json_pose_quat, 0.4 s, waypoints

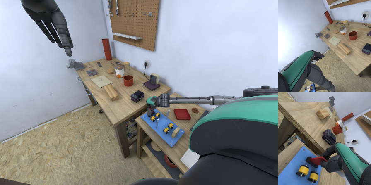R 436 -364 99, 8 -27 -96, 99 15 4, 1, tips 15 39 124, 23 55 125, 7 55 125, -10 43 56, -22 42 51. L 498 -7 544, 0 0 -100, -100 0 0, 96, tips 15 12 123, 21 -106 124, 4 -106 125, -13 -107 122, -28 -104 102. Base. Head -30 38. Camera 80 -43 624, 67 -39 -62, -50 -87 1
{"right": {"position": [0.436, -0.364, 0.099], "rotation": [0.121, 0.647, 0.749, -0.076], "gripper": 0.001, "thumb": [0.015, 0.039, 0.124], "index": [0.023, 0.055, 0.125], "middle": [0.007, 0.055, 0.125], "ring": [-0.010, 0.043, 0.056], "little": [-0.022, 0.042, 0.051]}, "left": {"position": [0.498, -0.007, 0.544], "rotation": [0.000, 0.707, -0.707, -0.001], "gripper": 0.096, "thumb": [0.015, 0.012, 0.123], "index": [0.021, -0.106, 0.124], "middle": [0.004, -0.106, 0.125], "ring": [-0.013, -0.107, 0.122], "little": [-0.028, -0.104, 0.102]}, "base": [0.000, 0.000, 0.000], "head": [-0.524, 0.665]}

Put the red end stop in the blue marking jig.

{"right": {"position": [0.436, -0.364, 0.095], "rotation": [0.121, 0.648, 0.748, -0.076], "gripper": 0.000, "thumb": [0.017, 0.051, 0.120], "index": [0.023, 0.048, 0.123], "middle": [0.006, 0.049, 0.122], "ring": [-0.010, 0.042, 0.056], "little": [-0.021, 0.040, 0.052]}, "left": {"position": [0.497, -0.007, 0.544], "rotation": [0.000, 0.707, -0.707, 0.000]}, "base": [0.000, 0.000, 0.001], "head": [-0.525, 0.666]}
